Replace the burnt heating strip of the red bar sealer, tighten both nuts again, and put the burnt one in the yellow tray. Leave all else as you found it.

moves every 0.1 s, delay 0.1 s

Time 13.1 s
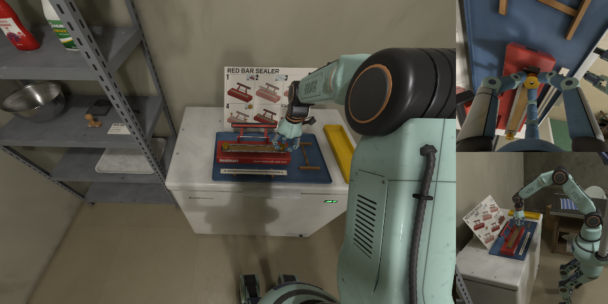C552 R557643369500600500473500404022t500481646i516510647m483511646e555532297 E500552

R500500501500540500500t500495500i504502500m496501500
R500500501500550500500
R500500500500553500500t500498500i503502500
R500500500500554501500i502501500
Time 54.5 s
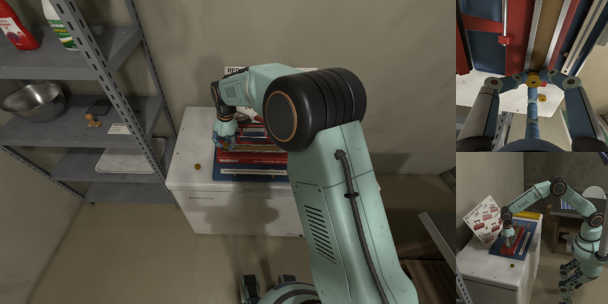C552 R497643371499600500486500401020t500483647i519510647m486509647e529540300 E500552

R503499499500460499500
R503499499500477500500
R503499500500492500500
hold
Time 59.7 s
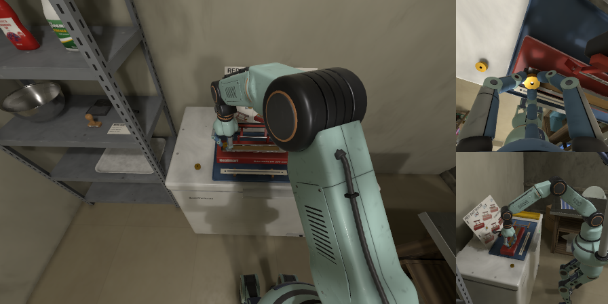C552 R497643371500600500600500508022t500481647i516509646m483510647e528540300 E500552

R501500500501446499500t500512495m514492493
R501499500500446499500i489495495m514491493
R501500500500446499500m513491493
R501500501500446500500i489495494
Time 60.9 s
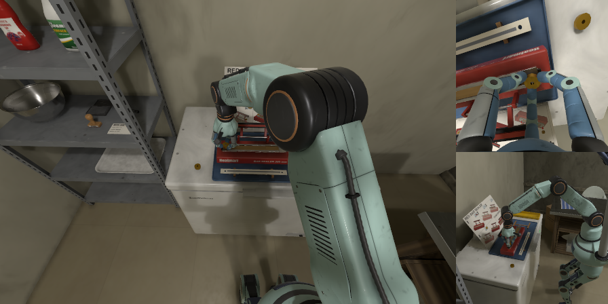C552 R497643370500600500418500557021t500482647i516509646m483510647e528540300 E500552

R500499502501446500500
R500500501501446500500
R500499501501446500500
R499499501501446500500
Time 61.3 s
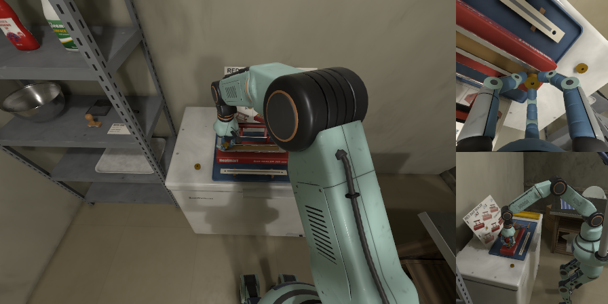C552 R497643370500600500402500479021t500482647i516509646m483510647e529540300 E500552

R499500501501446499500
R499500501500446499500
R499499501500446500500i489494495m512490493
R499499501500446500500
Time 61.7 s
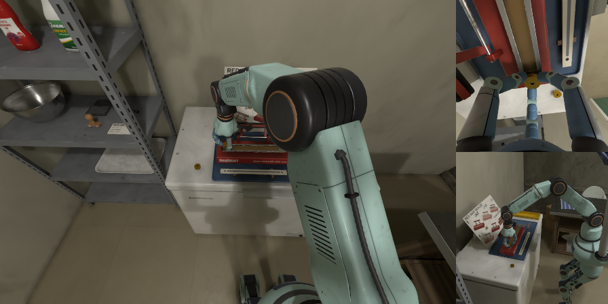C552 R497643371500600500448500414021t500482647i516509646m483510647e528540300 E500552

R500500500501447500500
R500500500501453500500
R500499500500461500500
R499500500500476500500
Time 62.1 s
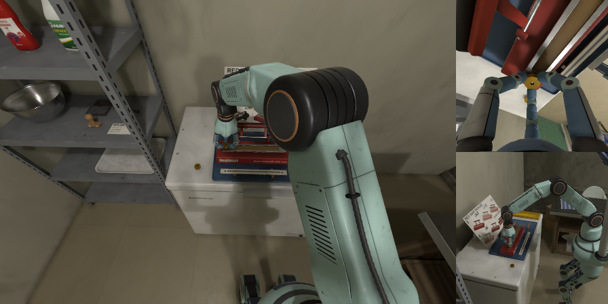C552 R497643371500600500517500401021t500482647i516510646m483509647e528540300 E500552

hold
hold
Ri490493495
Rt500509496i493494496m510493495
R500499500500502500500t500503499i497498499m503497499
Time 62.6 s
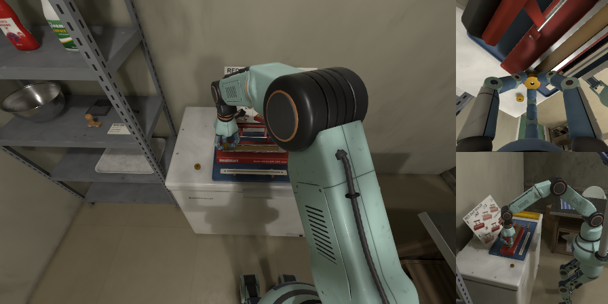C552 R497643371500600500524500403021t500482647i516510646m483509647e528540300 E500552

R500500500500506500500t500499500i501501500m499500500
R500500500500515500500t500497500i502502500m497501500
R500500500500526500500t500495500i504503500m496502500
R500500500499539500500t500493499i505504500m495503499
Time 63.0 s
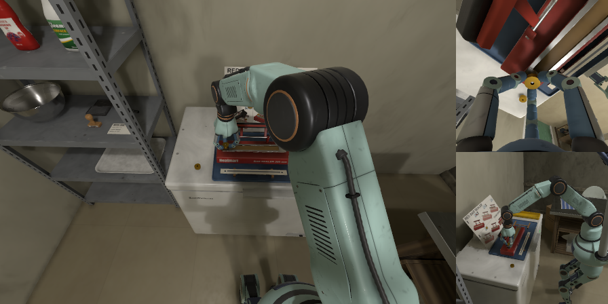C552 R497643371500600500507500400026t500480647i518511646m481511647e528540300 E500552

R500500500499549500500t500496499i505503500m498502499
R500500500500553500500i502500500
R500500500500554500500i500499500
R500500500500554501500
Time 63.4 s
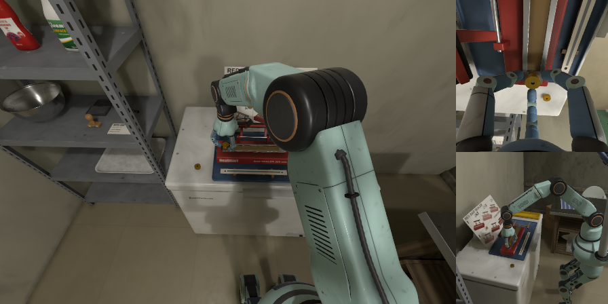C552 R497643371500600500438500421035t500475646i522513646m478513646e528540300 E500552

R500500500500554501500
R500500500499555500500
R500500500499554500500
R500500500500554501500
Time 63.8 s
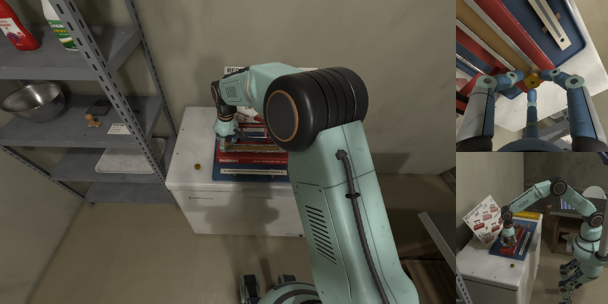C552 R497643371500600500400500492034t500475646i522513646m478513646e528540300 E500552

R500500500500554501500
R500500500500554500500
R500500500500555500500
R500500500500555501500
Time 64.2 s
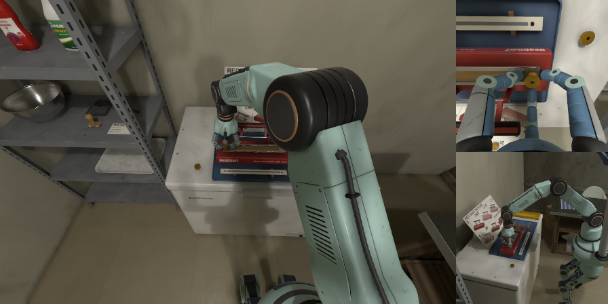C552 R497643371500600500427500568034t500475646i522513646m478513646e528540300 E500552

R500500500499554501500
R500500500499554501500
R500500500500554500500
R500500500500555500500
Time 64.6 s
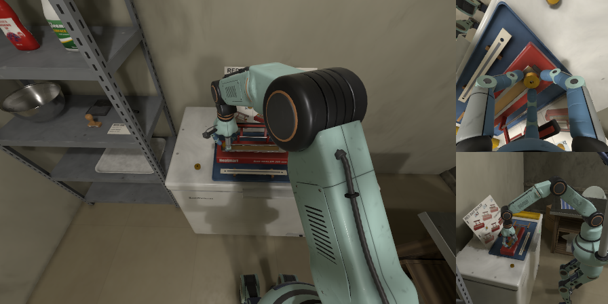C552 R497643371500600500500500600034t500475646i522513646m478513646e528540300 E500552

R500500500500554501500
R500500500500554501500
R500500500500554500500
R500500500499554500500
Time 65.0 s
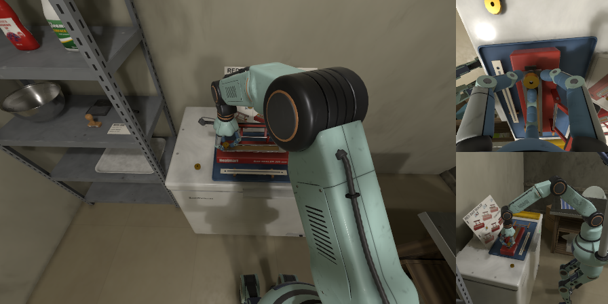C552 R497643371500600500574500568034t500475646i522513646m478513646e528540300 E500552

R500500500500554501500
R500500500500554500500
R500500500500554500500
R500500500500555501500
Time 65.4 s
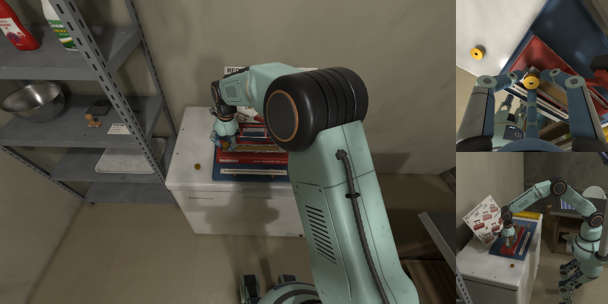C552 R497643371500600500600500492034t500475646i522513646m478513646e528540300 E500552

R500500500500553501500
R500500500500547500500
R500500500499539500500
R500500500500523500500
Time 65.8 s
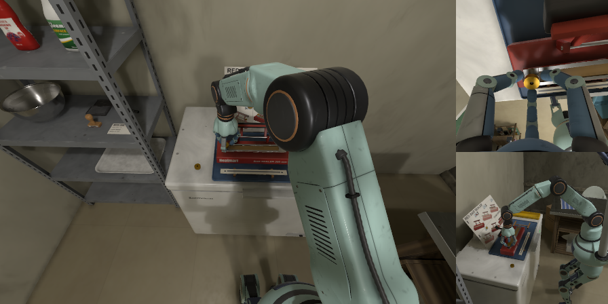C552 R497643371500600500567500426034t500475646i522513646m478513646e528540300 E500552

R500500500500508500500
hold
hold
R500500500500499500500t500504500i496498500m504498500
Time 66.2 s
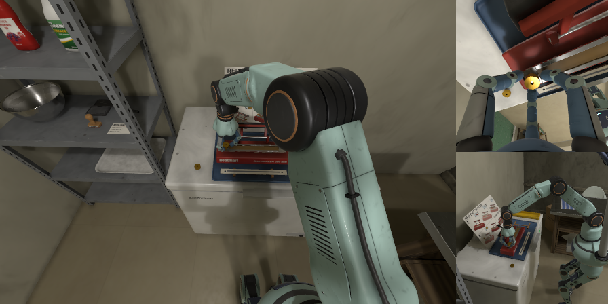C552 R497643371500600500557500418034t500475646i522513646m478513646e528540300 E500552

R500500500500498500500
R500500500500497500500t500504500i496498500m504498500
R500500500500494500500t500504500i496498500m504498500
R500500500500483500500t500504500i496498500m500499500
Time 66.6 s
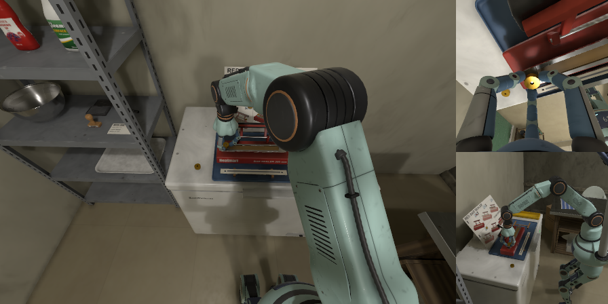C552 R497643371500600500561500421026t500480646i518511647m481511647e528540300 E500552

R500500500500471500500t500504500i500499500m499500500
R500500500500459500500t500501500i498498499m503498499
R500500499500451500500t500504497i493495496m509496496
R500500499501447499500t500508496i488493494m514493494
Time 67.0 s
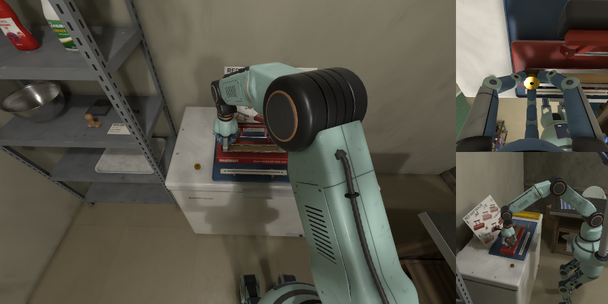C552 R497643371500600500595500468023t500480647i516509646m482510647e528540300 E500552

R500500500501446499500t500510496i488493494
R500499500500446500500t500510496i489495494
R500499500500446500500
R501500500500446500500t500509496
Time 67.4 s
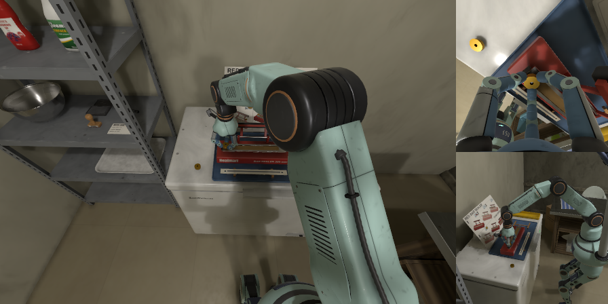C552 R497643371500600500588500547021t500481646i516508646m483510646e528540300 E500552

R501499500500446500500i489495495
R501499500500446499500
R501500500501446499500
R501500500501446500500
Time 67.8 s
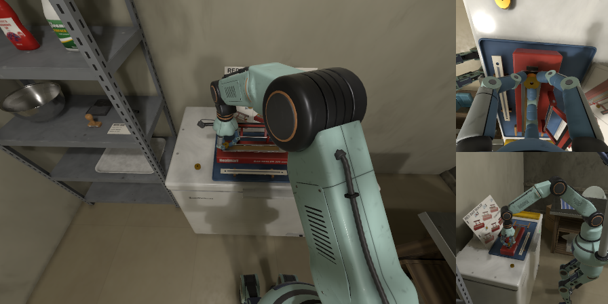C552 R497643371500600500526500597021t500481646i516508646m483510646e528540300 E500552

R501499501500447500500
R501499501500446499500
R501500501500446499500
R501500501500446500500
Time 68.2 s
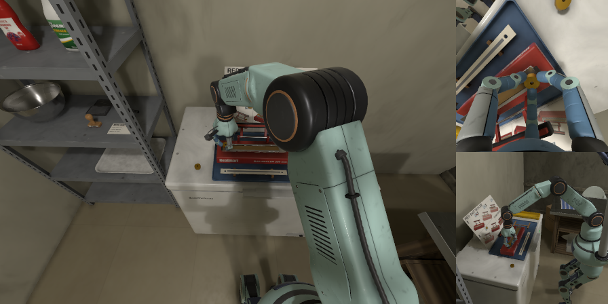C552 R497643370500600500447500585021t500481646i516508646m483510646e528540300 E500552

R501499501500446500500
R500499501501446500500
R500500502501446500500
R500500502501446500500
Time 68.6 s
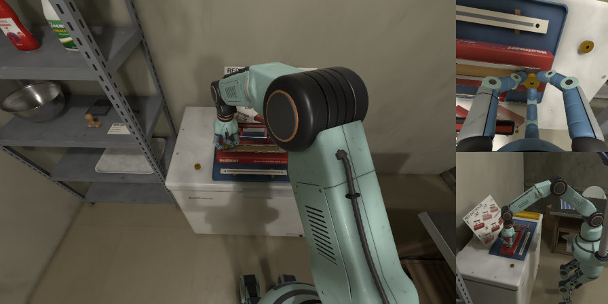C552 R497643370500600500402500520021t500481646i516508646m483510646e528540300 E500552

R500499501501446499500
R500499501500446499500
R499500501500446500500
R499500501501446500500i488496494m511493494
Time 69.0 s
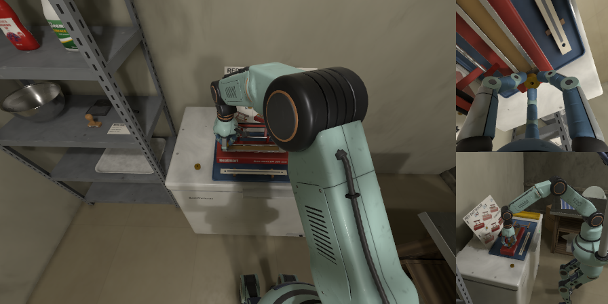C552 R497643370500600500418500442021t500481646i516508646m483510646e528540300 E500552

R499499501501446500500
R499499501500445499500
R499500501500446500500
R499500500501452500500
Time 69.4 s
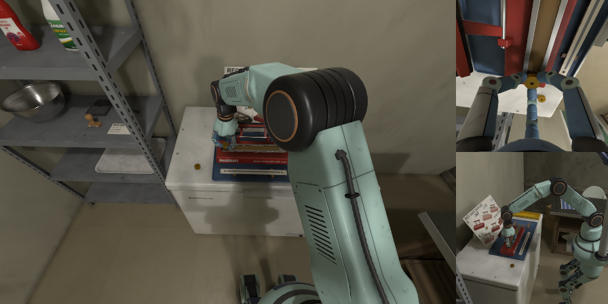C552 R497643371500600500486500401021t500482646i516509646m483510646e528540300 E500552

R499499500501460500500
R499499500500477500500
hold
R499500500500499500500
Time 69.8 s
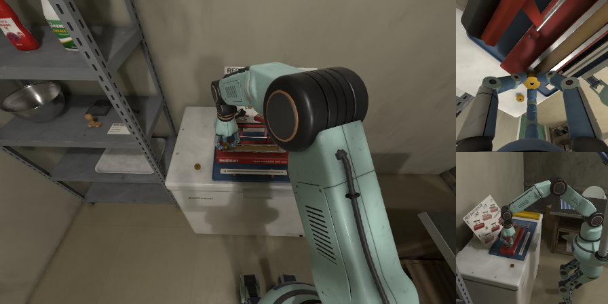C552 R497643371500600500524500403021t500482646i516509646m483510646e528540300 E500552

hold
Rt500507497i491496497m509495496
R499499500500503500500t500502499i497499499m503498499
R499499500500507500500t500499500i501500500m499500500
R499500499500515500500t500497500i502501500m497501500
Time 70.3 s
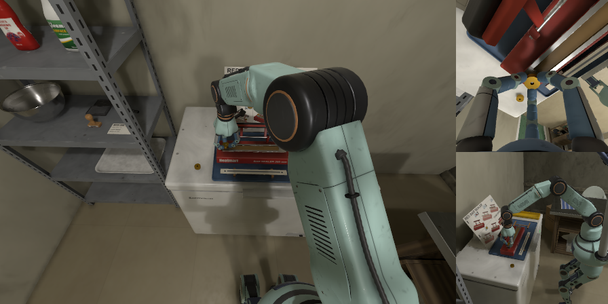C552 R497643371500600500521500402023t500481646i516509646m482511647e528540300 E500552

R500500499500526500500t500496500i503502500m496501500
R500500500500538500500i502502499
R500500500500548501500i501502499
R500500500500552501500t500498500i501501500
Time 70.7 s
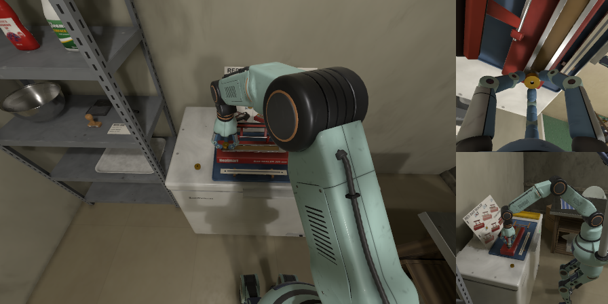C552 R497643371500600500475500403030t500477646i520511646m479512647e528540300 E500552

R500500500499553500500i501501501m500501500
R500500500499553500500i501501501
R500501500500553500500i501501500
R500500500500553500500
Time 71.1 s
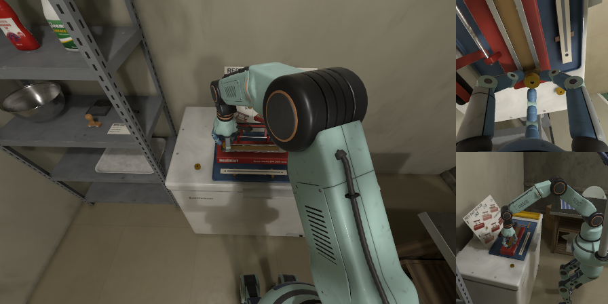C552 R497643371500600500413500450032t500476646i521512647m479512647e528540300 E500552

R500500500500553501500
R500500500500553501500
R500500500500553501500
R500500500499552500500
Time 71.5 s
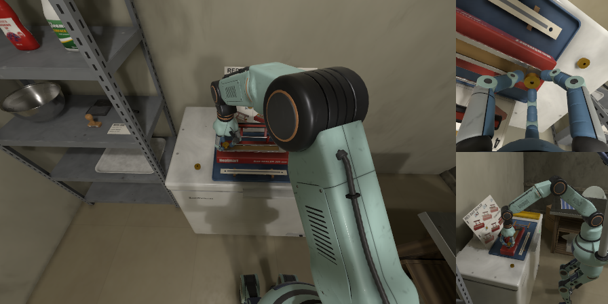C552 R497643371500600500404500529033t500476646i521513646m479513647e528540299 E500552

R500500500499552500500
R500500501500553500500t500499500
R500500500500553501500
R500500500500553501500
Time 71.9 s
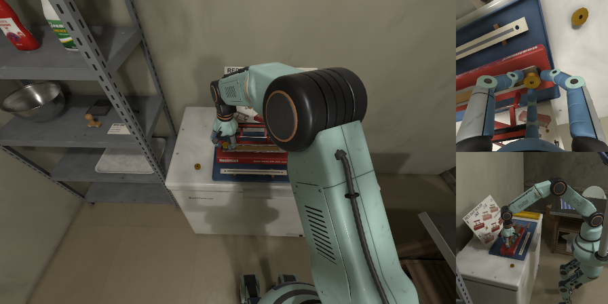C552 R497643371500600500453500588033t500475646i521513646m479513647e528540300 E500552

R501500500500552500500
R500500500500548500500
R500500500500539501500
R500500500500523501500
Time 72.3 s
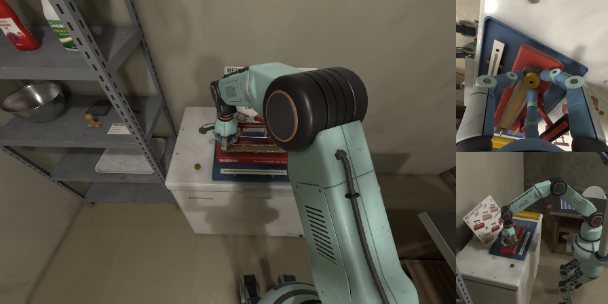C552 R497643371500600500526500597034t500475646i521513646m479513647e528540300 E500552

R500500500500508500500
hold
hold
R500500500500499500500t500504500i496498500m505497500
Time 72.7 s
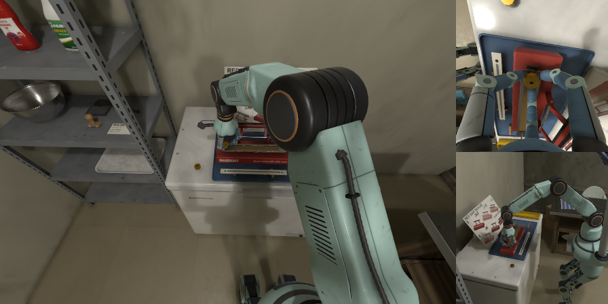C552 R497643371500600500539500592034t500475646i521513646m479513647e528540300 E500552

R500500500500498500500
R500500500500496500500t500504501
R500500500500493500500t500504500i496498500m505497499
R500500500500483500500t500499500i496498500m501500499
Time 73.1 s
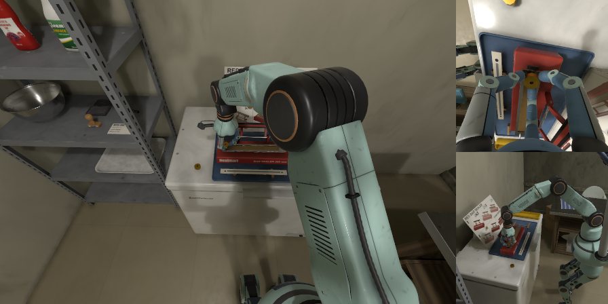C552 R497643371500600500534500594026t500478647i518511646m482510647e528540300 E500552

R500500500500472500500i496497500
R499500500500461500500t500503499i498498499m505498498
R499500500500454499500t500508498i494495497m509495497
R500500499500450499500t500511496i491493494m512493495
